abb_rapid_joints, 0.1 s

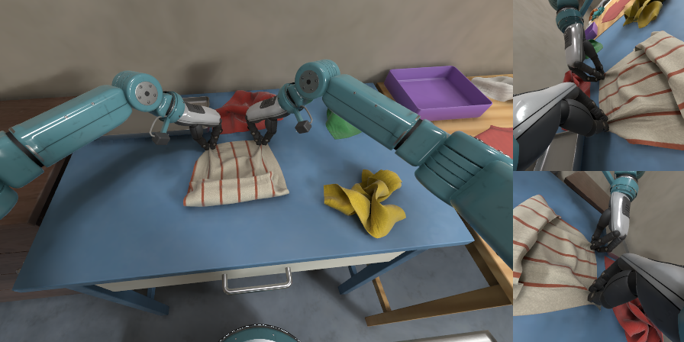R joints 71 21 -60 71 74 -61 -28, 610 -61 796, 1 2 -100, 43 90 2, 0, tips 15 37 125, 21 49 125, 4 48 126. L joints 78 26 -74 72 84 -53 -26, 607 69 796, 1 -1 -100, -42 91 -2, 0, tips 14 -37 125, 20 -49 125, 4 -49 125. Torso joints 218. Base. Head -6 54. Camera 177 -7 1261, 58 -6 -81, -10 -99 0
T_ROB_R: MoveAbsJ [70.9,21.2,-59.8,70.6,74.3,-61.1,-28.4], vmax, fine, tool0;
T_ROB_R: g_MoveTo 0.0;
T_ROB_R: Set_thumb [14.9,36.7,124.9];
T_ROB_R: Set_index [21.0,49.0,125.2];
T_ROB_R: Set_middle [3.7,48.0,126.2];
T_ROB_L: MoveAbsJ [78.4,25.7,-74.5,72.4,84.1,-53.0,-26.4], vmax, fine, tool0;
T_ROB_L: g_MoveTo 0.0;
T_ROB_L: Set_thumb [13.8,-36.7,125.3];
T_ROB_L: Set_index [20.2,-48.8,125.1];
T_ROB_L: Set_middle [4.1,-49.0,124.7];
Set_torso [217.8];
Set_base [0.0,0.0,0.0];
Set_head [-5.8,54.3];

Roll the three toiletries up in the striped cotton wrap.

T_ROB_R: MoveAbsJ [70.6,21.1,-59.9,70.1,74.4,-60.9,-28.8], vmax, fine, tool0;
T_ROB_R: Set_thumb [16.8,53.0,119.2];
T_ROB_R: Set_index [19.6,39.8,121.5];
T_ROB_R: Set_middle [4.9,42.6,122.6];
T_ROB_L: MoveAbsJ [78.1,25.6,-74.5,71.9,84.2,-52.8,-26.9], vmax, fine, tool0;
T_ROB_L: Set_thumb [16.4,-54.4,119.6];
T_ROB_L: Set_index [19.5,-38.0,120.9];
T_ROB_L: Set_middle [4.4,-45.5,123.1];
Set_base [0.1,0.1,0.0];
